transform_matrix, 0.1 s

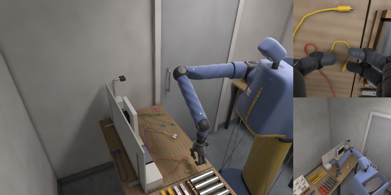R 555 170 73, 6 2 -100, -35 94 -1, 18, tips 0 -21 157, 15 20 159, -15 19 159. Base. Camera 956 1218 1389, -3 -83 -56, -100 6 -3
matrix: -0.933 -0.354 0.060 0.555 -0.354 0.935 0.016 0.170 -0.062 -0.006 -0.998 0.073; gripper: 0.018; thumb: 0.000 -0.021 0.157; index: 0.015 0.020 0.159; middle: -0.015 0.019 0.159
base: 0.000 0.000 0.000

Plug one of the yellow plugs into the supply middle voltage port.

matrix: -0.801 -0.598 0.040 0.544 -0.597 0.802 0.033 0.164 -0.051 0.002 -0.999 0.073; gripper: 0.021; thumb: 0.000 -0.022 0.158; index: 0.015 0.021 0.160; middle: -0.015 0.021 0.160
